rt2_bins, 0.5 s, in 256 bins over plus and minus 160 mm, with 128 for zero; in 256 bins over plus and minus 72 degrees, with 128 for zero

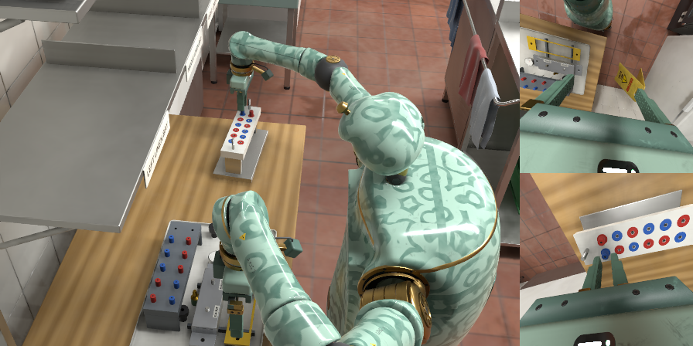R 442 -662 147, 1 -1 -100, 10 99 -1, 18. L 323 230 352, 0 1 -100, 0 100 1, 110. Base. Camera 233 870 1221, 7 -75 -66, -99 -11 2

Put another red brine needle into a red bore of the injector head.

0 135 210 142 128 128 128 207 128 128 128 128 128 128 0 128 128 128
